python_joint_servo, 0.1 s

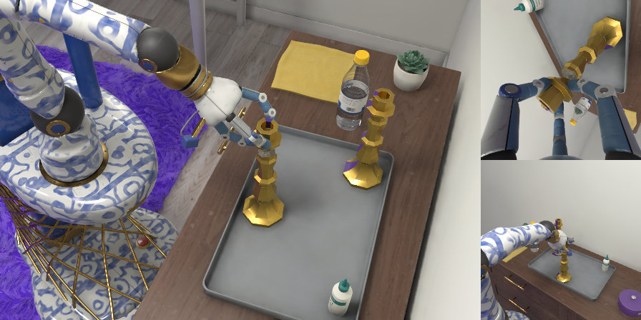R joints 125 17 149 121 -1 28 -130, 494 176 1043, 59 39 -71, -77 54 -34, 36, tips 0 -27 146, 18 10 145, -27 11 146. Torso joints 393. Base. Camera 939 -371 1835, -42 47 -77, 74 67 0
arm.servo_j([2.181, 0.289, 2.601, 2.118, -0.021, 0.481, -2.268])
arm.gripper.move(0.036)
arm.move_thumb(0.000, -0.027, 0.146)
arm.move_index(0.018, 0.010, 0.145)
arm.move_middle(-0.027, 0.011, 0.146)
torso.move(0.393)
base.move(0.000, 0.000, 0.000)

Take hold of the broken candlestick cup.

arm.servo_j([2.167, 0.296, 2.598, 2.145, -0.100, 0.440, -2.217])
arm.gripper.move(0.021)
arm.move_thumb(0.001, -0.018, 0.143)
arm.move_index(0.015, 0.007, 0.143)
arm.move_middle(-0.018, 0.002, 0.142)
torso.move(0.391)
